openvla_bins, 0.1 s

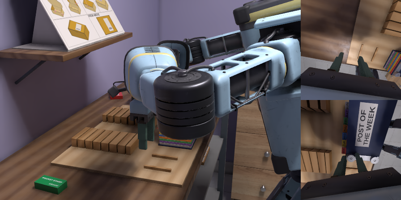R 48 75 1139, 0 95 30, 100 -1 2, 28. L -10 106 924, 1 95 31, 33 -29 90, 45. Base. Camera 1357, 0 -95 -31

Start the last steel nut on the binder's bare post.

128 128 128 128 128 128 91 128 128 128 128 128 128 105 128 128 128
